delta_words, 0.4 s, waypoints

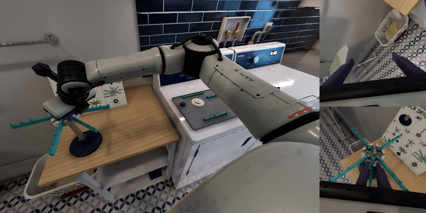R -344 323 313, -59 76 28, 43 0 90, 22. L -622 274 -97, -52 71 47, 75 65 -14, 128. Base. Camera 483, 0 67 74, 100 0 0

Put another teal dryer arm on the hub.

R right 50 up 38 away 34 cw 13 L right 0 B500500500
